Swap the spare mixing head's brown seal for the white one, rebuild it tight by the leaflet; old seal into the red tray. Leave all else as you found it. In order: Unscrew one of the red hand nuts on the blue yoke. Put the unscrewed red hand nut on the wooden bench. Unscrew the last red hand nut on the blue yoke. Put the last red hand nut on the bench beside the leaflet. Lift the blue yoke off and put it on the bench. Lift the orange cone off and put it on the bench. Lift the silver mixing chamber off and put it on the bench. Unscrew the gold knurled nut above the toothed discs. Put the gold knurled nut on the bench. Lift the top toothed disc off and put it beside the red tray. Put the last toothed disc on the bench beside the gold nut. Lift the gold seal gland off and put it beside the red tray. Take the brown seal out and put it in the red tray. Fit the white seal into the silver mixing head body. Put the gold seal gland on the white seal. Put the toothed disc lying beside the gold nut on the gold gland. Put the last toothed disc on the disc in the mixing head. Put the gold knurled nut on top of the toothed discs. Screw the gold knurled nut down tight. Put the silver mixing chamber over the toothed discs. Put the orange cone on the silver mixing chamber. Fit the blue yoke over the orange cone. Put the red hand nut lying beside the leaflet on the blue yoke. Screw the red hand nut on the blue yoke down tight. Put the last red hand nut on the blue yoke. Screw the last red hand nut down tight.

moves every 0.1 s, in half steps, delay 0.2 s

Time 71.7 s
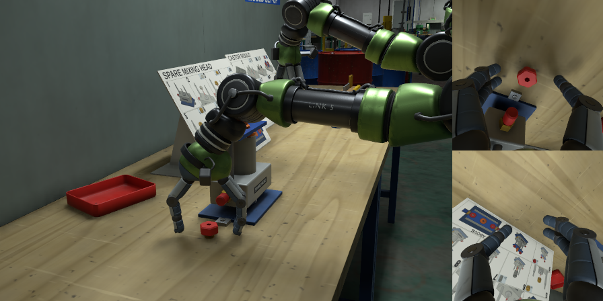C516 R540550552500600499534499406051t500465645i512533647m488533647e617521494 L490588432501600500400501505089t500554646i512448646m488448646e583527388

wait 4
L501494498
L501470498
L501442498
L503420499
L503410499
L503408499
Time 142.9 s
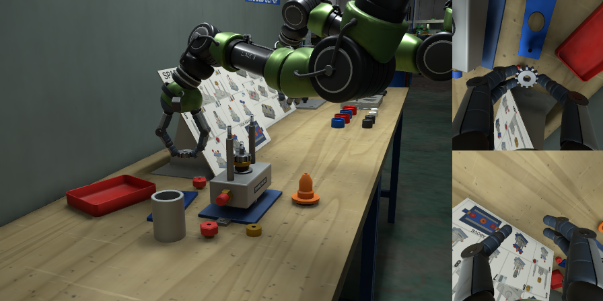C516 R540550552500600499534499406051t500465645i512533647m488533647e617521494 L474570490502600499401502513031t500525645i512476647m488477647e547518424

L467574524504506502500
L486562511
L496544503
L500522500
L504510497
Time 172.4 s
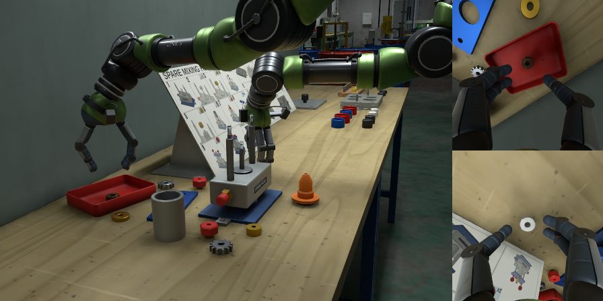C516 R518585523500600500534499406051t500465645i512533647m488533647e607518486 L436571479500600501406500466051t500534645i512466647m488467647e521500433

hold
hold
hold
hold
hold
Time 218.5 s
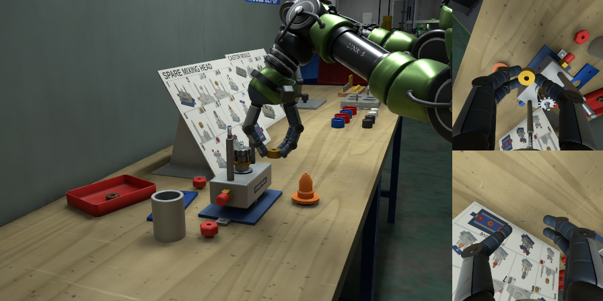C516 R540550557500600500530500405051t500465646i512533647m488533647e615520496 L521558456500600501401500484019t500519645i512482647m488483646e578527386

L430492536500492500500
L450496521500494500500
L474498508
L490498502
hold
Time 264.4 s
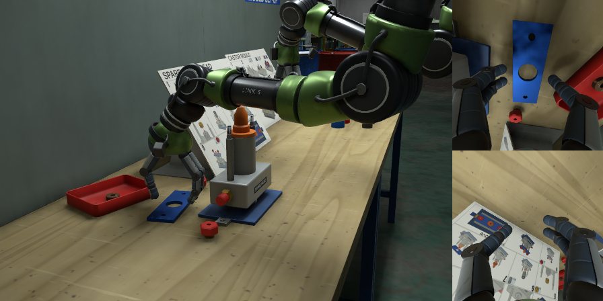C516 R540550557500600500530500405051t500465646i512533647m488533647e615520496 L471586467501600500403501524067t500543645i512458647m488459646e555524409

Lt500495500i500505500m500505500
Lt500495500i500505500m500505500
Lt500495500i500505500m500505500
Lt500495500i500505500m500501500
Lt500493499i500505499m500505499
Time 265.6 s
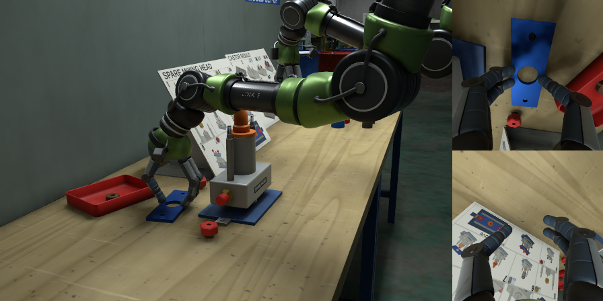C516 R540550557500600500530500405051t500465646i512533647m488533647e615520496 L470589468501600500403501524037t500526643i512472645m488472645e554524409

L504450497
L501420498
L503406499
L503404499
L503404499
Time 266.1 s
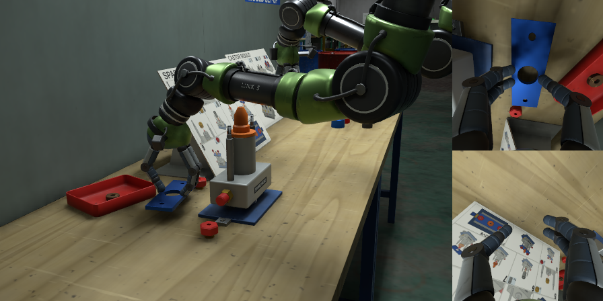C516 R540550558500600500530500405051t500465646i512533647m488533647e615520496 L470581467501600500403501524037t500526643i512472646m488472646e555524409

L500406500
L500406500
L503406499
L512404499
L536406499500504500500
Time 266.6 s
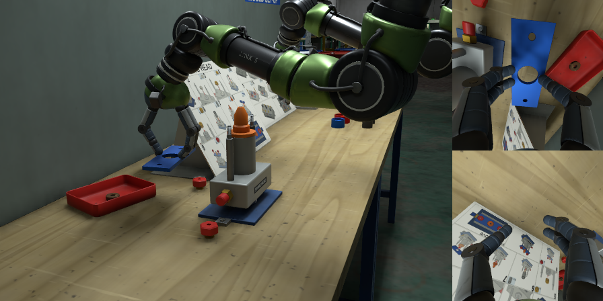C516 R540550557500600500530500405051t500465646i512533647m488533647e615520496 L470560468500600500403500524037t500526643i512472646m488472646e553524410

L562408500500508500500
L590416500500512500500
L606422501498514499500
L617428499499514497500
L616432501499514497500
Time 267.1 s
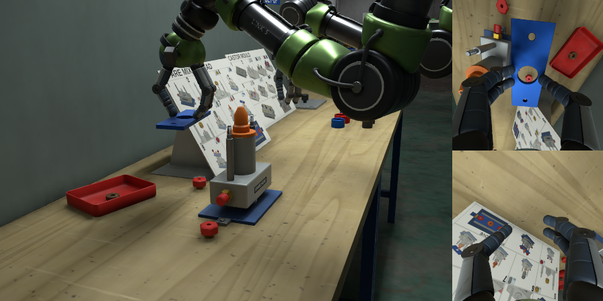C516 R540550557500600500530500405051t500465646i512533647m488533647e615520496 L481541468500600500404500529037t500526643i512472646m488472646e555524411

L608452500501514498500
L593476499501512498500
L564504499499508497500
L534520498
L512520499498502499500
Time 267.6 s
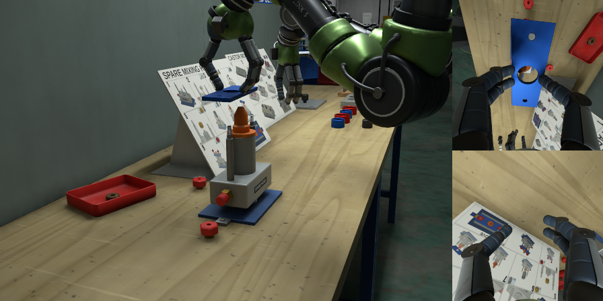C516 R540550557500600500530500405051t500465646i512533647m488533647e615520496 L504530468500600500408500538037t500526643i512472646m488472646e563526407

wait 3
L503498499
hold
hold
L503500499501500498500
L503502499
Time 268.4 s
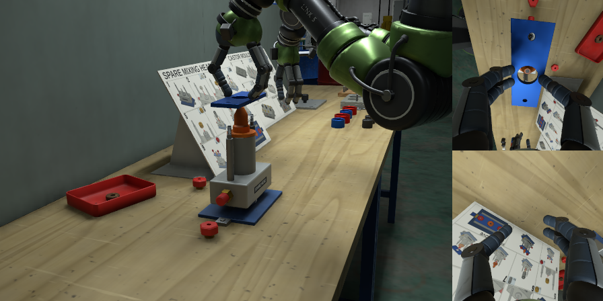C516 R540550557500600500530500405051t500465646i512533647m488533647e615520496 L506534468501600499408501539038t500526643i512471646m488471646e565526405

L503508499499500497500
L501516498
L501522498
L501528498
L503536499
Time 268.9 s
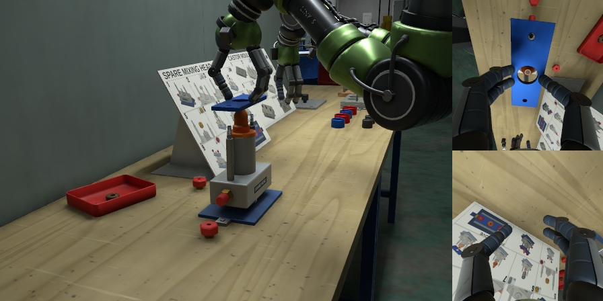C516 R540550557500600500530500405051t500465646i512533647m488533647e615520496 L506536468502600499408502540038t500526643i512471646m488471646e565526405

L503546499
L504548497
L501542498
L501532498
L501524498
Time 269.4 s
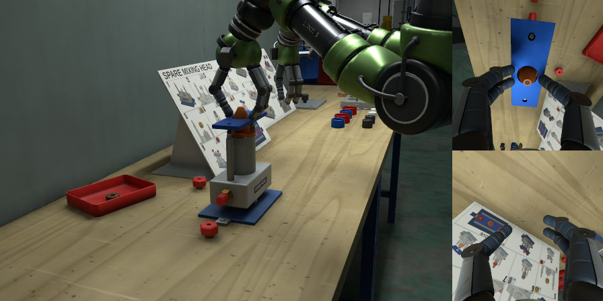C516 R540550557500600500530500405051t500465646i512533647m488533647e615520496 L506545468502600499408503539038t500526643i512471646m488471646e568527401

hold
L503504499
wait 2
L503500499t500474490i500523493m500523493
Lt500490497i500509497m500509497
Lt500509502i500493500m500493500
Lt500516502i500487500m500487500
Lt500519502i500485500m500485500
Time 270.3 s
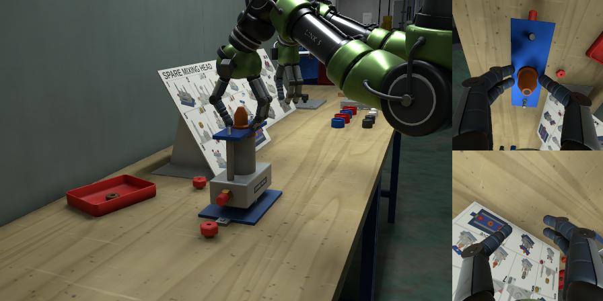C516 R540550557500600500530500405051t500465646i512533647m488533647e615520496 L506549468502600499408502540038t500526643i512471646m488471646e570527399

Lt500519501i500490500m500490500
Lt500507500i500497500m500497500
L501498498t500500501
Lt500497500
Lt500497500
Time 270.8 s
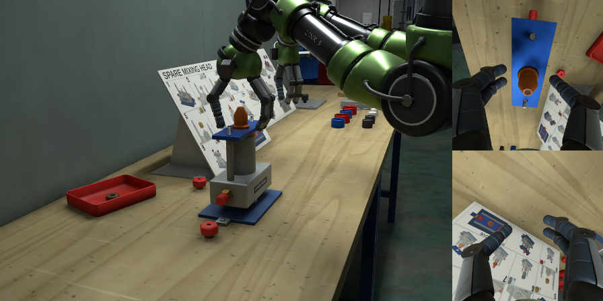C516 R540550557500600500530500405051t500465646i512533647m488533647e615520496 L506549468502600499408502540071t500546645i512458646m488458646e570527399

hold
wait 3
L501484498
L501458498
L497430501
L489416506
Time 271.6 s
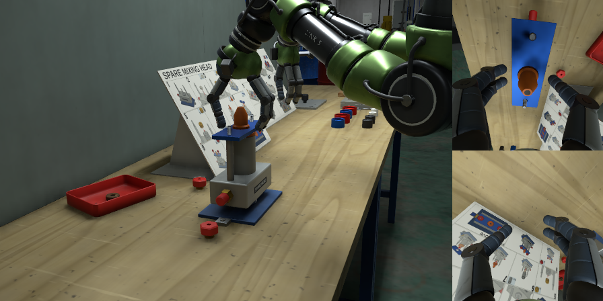C516 R540550557500600500530500405051t500465646i512533647m488533647e615520496 L506549468502600499408503540067t500543645i512459646m488459646e570527399

L464424516
L430448531
L408486545500500500500
L404526555
L424564555501500503500
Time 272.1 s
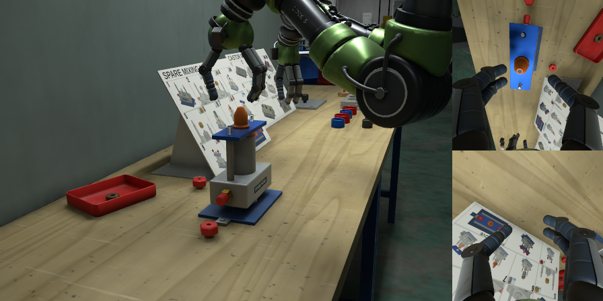C516 R540550557500600500530500405051t500465646i512533647m488533647e615520496 L501534471502600499408502540067t500543645i512459646m488459646e562525409

L451594552
L475614548
L490622546
L492626545
L492626545
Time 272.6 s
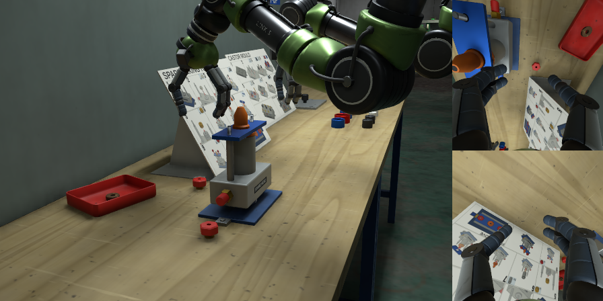C516 R540550557500600500530500405051t500465646i512533647m488533647e615520496 L485547482502600499408502539067t500543645i512459646m488459646e554523416

L493620543
L495608540
L496586531
L499562522503500504500
L500536513
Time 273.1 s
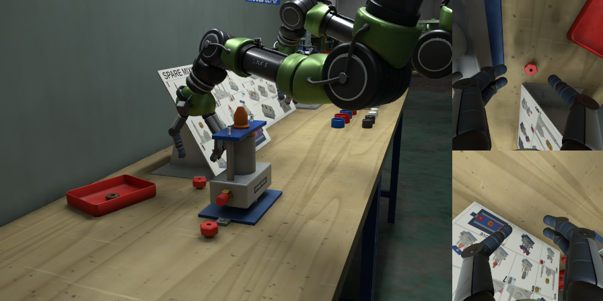C516 R540550558500600500530500405051t500465646i512533647m488533647e615520496 L483573492502600499408502539067t500543645i512459646m488459646e553521419

L502518505
L502506501
hold
hold
hold
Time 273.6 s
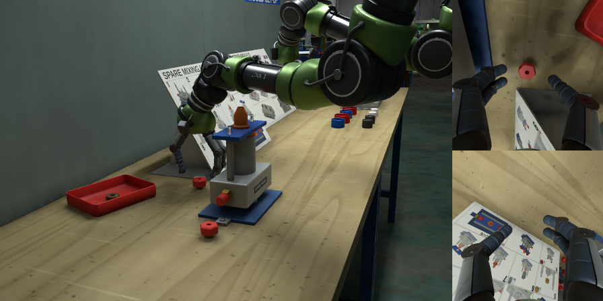C516 R540550557500600500530500405051t500465646i512533647m488533647e615520496 L482582495501600500408501539067t500543645i512459646m488459646e552521421

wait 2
L501512498t500495500i500505500m500505500
L501524498
L499530497501500498500t500495500i500505500m500505500
L501526498t500495500i500505500m500505500
L501516498t500495500i500505500m500505500
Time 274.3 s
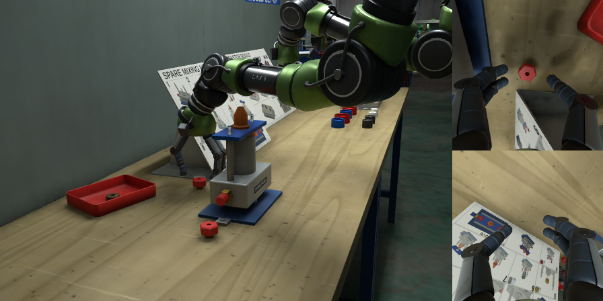C516 R540550557500600500530500405051t500465646i512533647m488533647e615520496 L482584495501600500408501539061t500540645i512462646m488462646e552521421

Lt500495500i500505500m500505500
Lt500495500i500505500m500505500
Lt500495500i500505500m500505500
Lt500495500i500505500m500505500
Lt500495500i500505500m500505500
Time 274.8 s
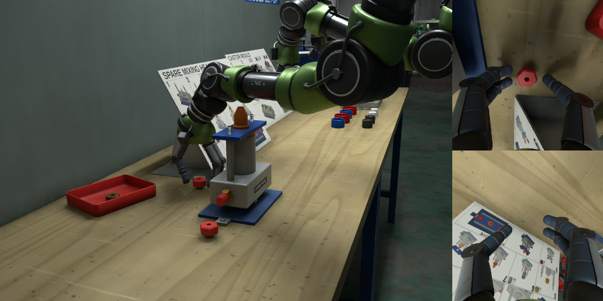C516 R540550557500600500530500405051t500465646i512533647m488533647e615520496 L482588495501600500408501539048t500533645i512468646m488468646e552520421

Lt500495500i500505500m500504500
Lt500495500i500505500m500504500
Lt500495500i500505500m500504500
Lt500495500i500505500m500504500
Lt500495500i500505500m500504500
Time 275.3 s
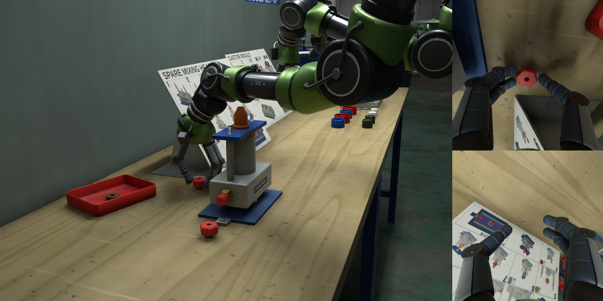C516 R540550557500600500530500405051t500465646i512533647m488533647e615520496 L482588495501600500408501539034t500526645i512475646m488475646e552520421

Lt500499500i500501500m500504500
L501500498t500501500i500499500m500504500
Lt500497499i500503499m500501500
Lt500492498i500506499m500503499
L501494498t500490497i500507498m500504498
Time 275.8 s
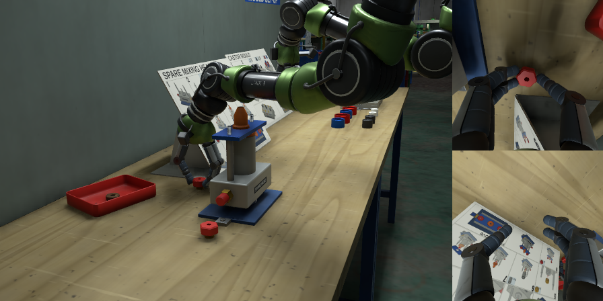C516 R540550557500600500530500405051t500465646i512533647m488533647e615520496 L482588495501600500408501539028t500523646i512478647m488479647e552520421

L501472498
L503446499m500505498
L503424499i500507498m500506499
L505416498
L511410494500494500500
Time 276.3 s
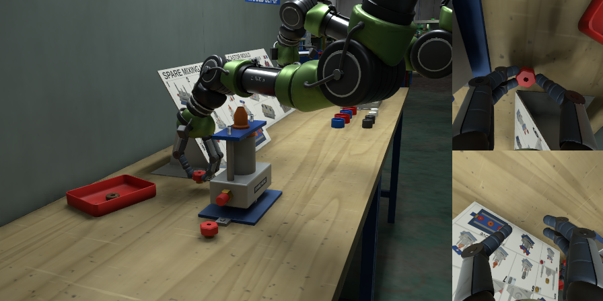C516 R540550558500600500530500405051t500465646i512533647m488533647e615520496 L482582495501600500408501539025t500520645i512479647m488479646e552521421

L519404491500488500500t500492498i500508498m500507498
L534398483498478499500t500490497i500509498
L549394476498470499500i500510497m500508497
L559394472498464499500
L567396470500460500500
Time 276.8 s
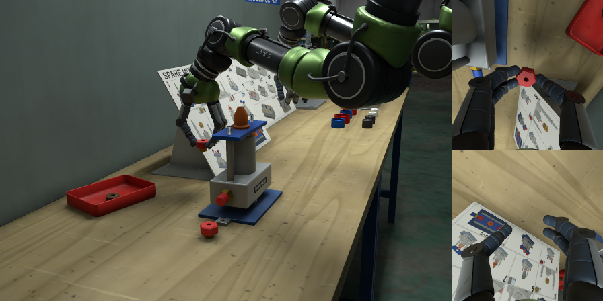C516 R540550557500600500530500405051t500465646i512533647m488533647e615520496 L486562493501600500405501532024t500520645i512479647m488479646e554521420

L575406467498458499500
L581420463498458499500
L583444464498462499500
L579468464498468499500
L563486470498476499500
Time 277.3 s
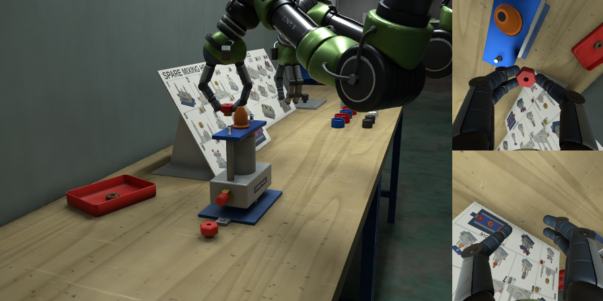C516 R540550557500600500530500405051t500465646i512533647m488533647e615520496 L501542487500600501400500503024t500520645i512479647m488479646e558523419

L546494477498484499500
L524498487498490499500
L511500494
hold
hold
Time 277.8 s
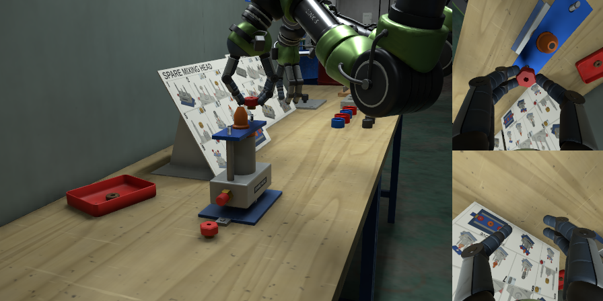C516 R540550557500600500530500405051t500465646i512533647m488533647e615520496 L512539482500600500401500488024t500520645i512479647m488479646e563524416

hold
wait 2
L501500498499500497500
L499504497497500496500
L499510497
L499514497
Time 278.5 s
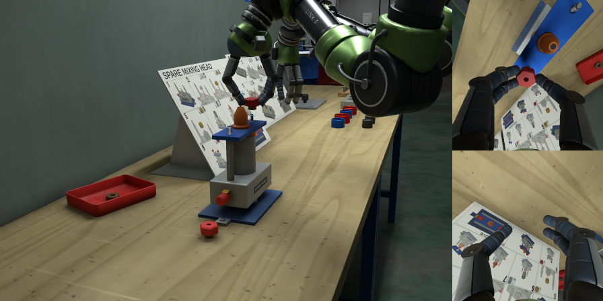C516 R540550557500600500530500405051t500465646i512533647m488533647e615520496 L512539482501600500401501488024t500520645i512479647m488479646e563524416

L501516498
L501518498
L501518498
L501516498500504500500
L501510498500516500500
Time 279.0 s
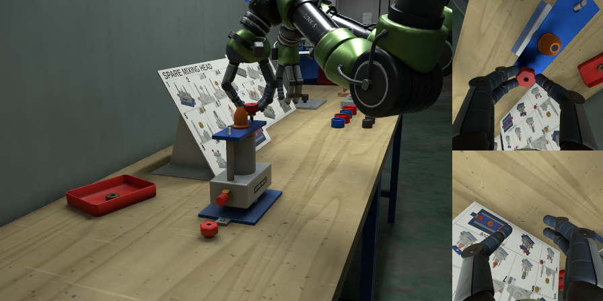C516 R540550557500600500530500405051t500465646i512533647m488533647e615520496 L512543482502600499401502487024t500520645i512479647m488479646e563524415

L503504499500532500500
L503500499502542501500
L501500498502546501500
L501500498500548500500
L501500498500548500500
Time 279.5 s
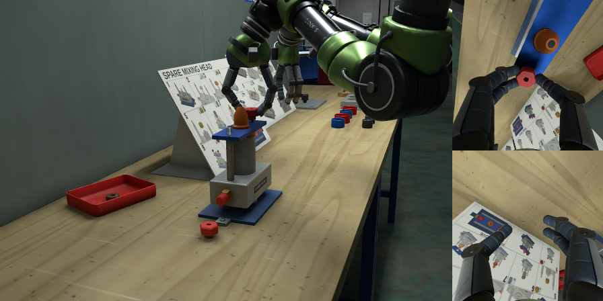C516 R540550558500600500530500405051t500465646i512533647m488533647e615520496 L512545482502600498400502506024t500520645i512479647m488479646e564525413

L501498498500548500500
L501498498500548500500
L501500498500548500500
L501500498502544501500
L501498498502532501500
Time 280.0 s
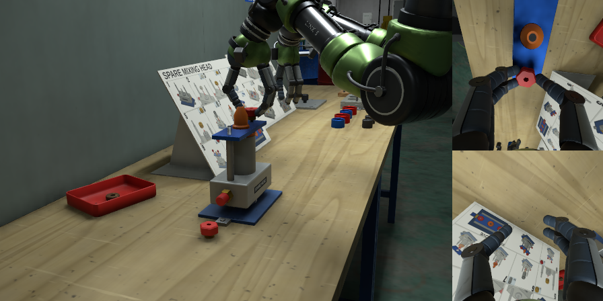C516 R540550558500600500530500405051t500465646i512533647m488533647e615520496 L512545482502600497409503540024t500520645i512479647m488479646e566526409

hold
hold
hold
L501500498t500493498i500507498m500506499
Lt500497499i500503499m500502499
Lt500501500i500499500m500499500
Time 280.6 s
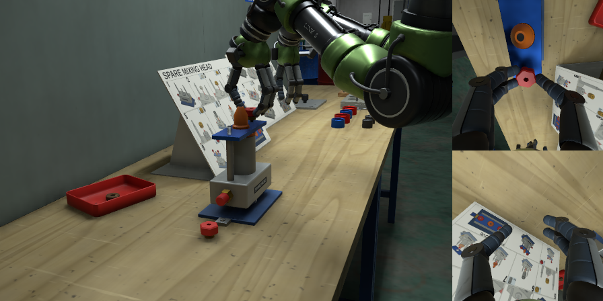C516 R540550558500600500530500405051t500465646i512533647m488533647e615520496 L512545482501600498417502556025t500521645i512479647m488479646e566526407

Lt500502500i500498500m500498500
Lt500503500i500497500m500497500
Lt500504500i500496500m500496500
Lt500513500i500489500m500487500
Lt500520500i500481500m500480500
Lt500525500i500476500m500474500
Lt500522500i500478500m500479500
hold
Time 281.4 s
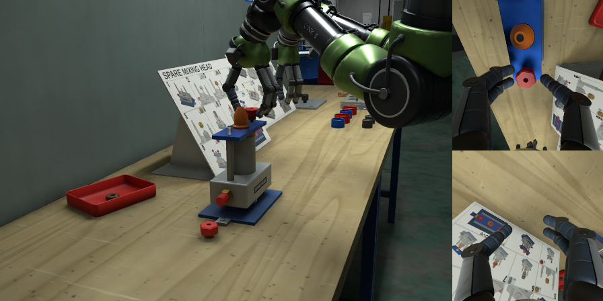C516 R540550557500600500530500405051t500465646i512533647m488533647e615520496 L512545482501600498417502556049t500533646i512468647m488467646e566526407

hold
hold
hold
L504498495
L515498478503494499500
L529500456504488500500
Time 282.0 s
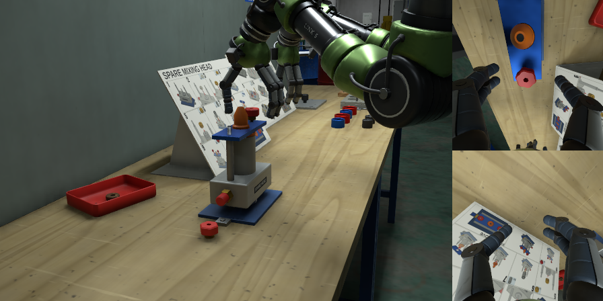C516 R540550557500600500530500405051t500465646i512533647m488533647e615520496 L512545482501600498417502556092t500555646i512446647m488446646e566526407

L539502441505484503500
L541500440504484502500
L534500465502486501500
L525500494500486500500
L515500525498486499500
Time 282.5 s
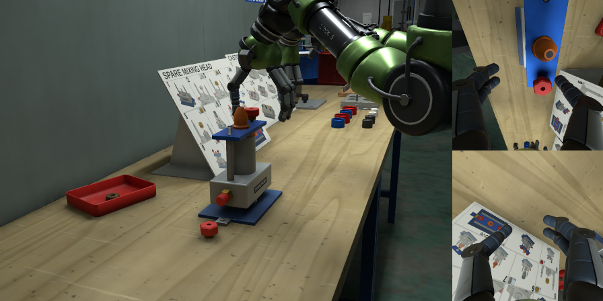C516 R540550557500600500530500405051t500465646i512533647m488533647e615520496 L517545474500600501413500549092t500555646i512446647m488446646e572527398

L511500543498486499500
L520500551500486500500
L533500548500488500500
L547498533500488500500t500495500
L551498513500488500500t500494501
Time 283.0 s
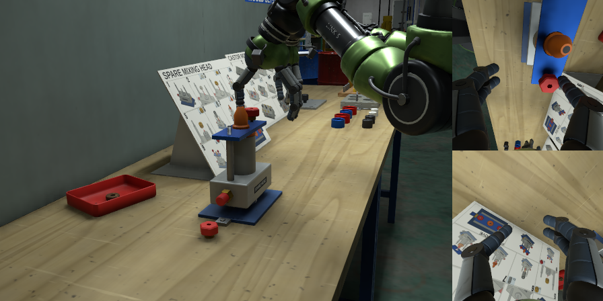C516 R540550557501600500530500405051t500465646i512533647m488533647e615520496 L520545478500600500408500539096t500559645i512446647m488446646e571527401

L546498491500488500500t500492501
L535498472500486500500
L518500457499484497500t500491501
L499500449498482499500t500494501
L477500454500482500500
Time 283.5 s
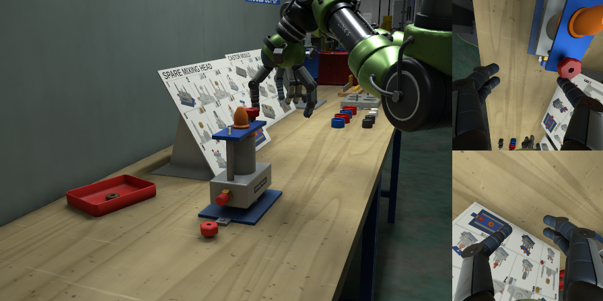C516 R541551558500600500530500405051t500465646i512533647m488533647e616520496 L529545482500600501405500531093t500556645i512446647m488446646e571527402

L463502470500484500500t500503500
L457502493t500505500
L459502512t500507499
L468498531t500509499
L481498546t500509499
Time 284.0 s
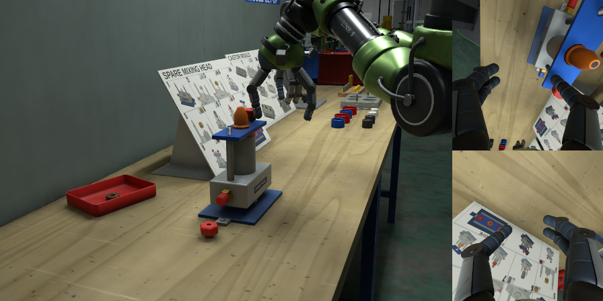C516 R540550557500600500530500405051t500465646i512533647m488533647e615520496 L526546474500600500402500520084t500547646i512446647m488446646e572527398

L501498555t500509499
L521498554
L539498536
L548498516t500497500
L545498488t500496501
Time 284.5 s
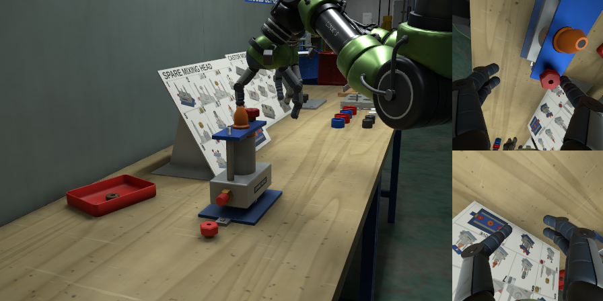C516 R540551558501600500530500405051t500465646i512533647m488533647e615520496 L522546482500600500402500519098t500561645i512446647m488446646e569527406

L537498469t500494501
L520500452t500492501
L501500441t500493501
L477502441t500496500
L460500457t500502500
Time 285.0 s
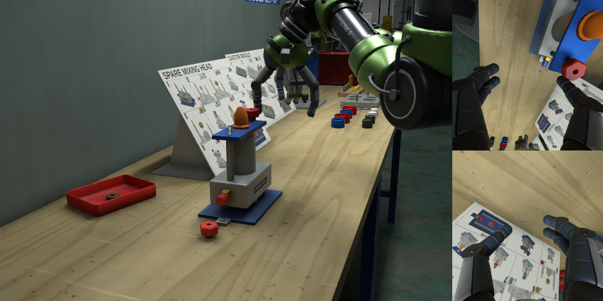C516 R541551558500600500530500405051t500465646i512533647m488533647e616520496 L531545483500600501403500523093t500556645i512446647m488446646e571527403

L453502483t500506500
L453502507t500508500
L463500531500498500500t500510499
L478500547t500510499
L501498555t500508499
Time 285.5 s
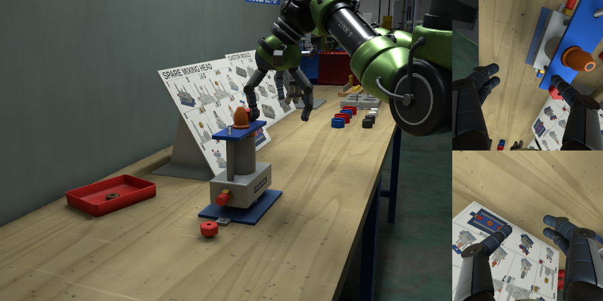C516 R540550557500600500530500405051t500465646i512533647m488533647e615520496 L524546474500600500402500520086t500549646i512446647m488446646e572527399

L521498550
L538498533t500499500
L545498512t500497500
L543498489t500495500
L537500469t500493501
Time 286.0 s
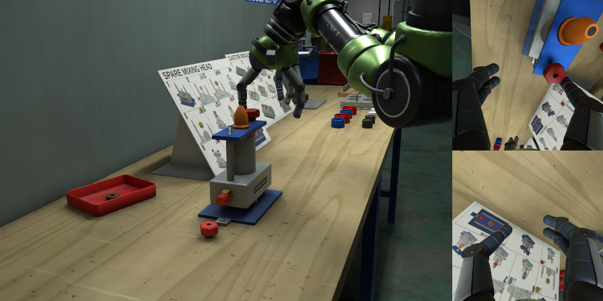C516 R540551558500600500530500405051t500465646i512533647m488533647e615520496 L524546484500600500402500520098t500561645i512446647m488446646e569526407

L520500452t500491501
L502500439t500491501
L478502439t500496501
L461502455
L451502482t500505500
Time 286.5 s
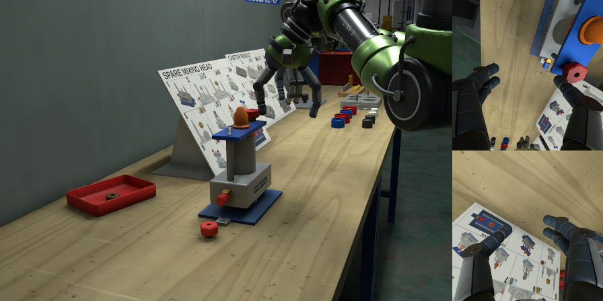C516 R541551558500600499530499405051t500465646i512533647m488533647e616520496 L531546480500600500403500522087t500550645i512446647m488446646e572527401

L452500508t500507500
L463500531t500508499
L481500546t500509499
L503498554t500508499
L518498550
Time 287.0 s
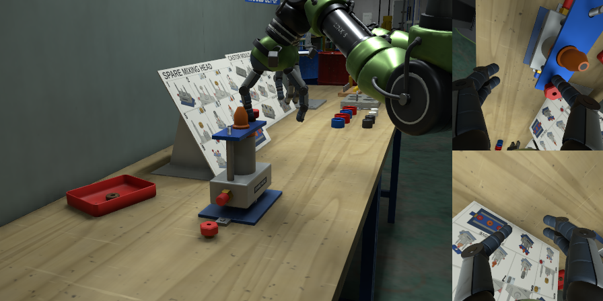C516 R540550557501600500530500405051t500465646i512533647m488533647e615520496 L522546475500600500402501519088t500551646i512446647m488446646e571527400

L522498532
Lt500496501
Lt500496501
Lt500495501
L499498497t500494501
